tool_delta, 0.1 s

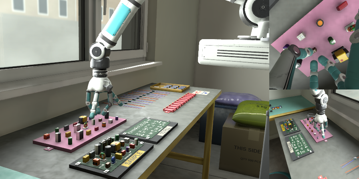R -136 306 1102, 0 100 0, -90 0 43, 19, tips 0 -17 146, 113 -36 129, 11 14 146, -11 14 146, -113 -36 129. Camera 348, 1 18 98, 100 -3 0

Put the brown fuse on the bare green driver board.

R500500511500500500501t500499500i500500500m500500500r500500500l500500500
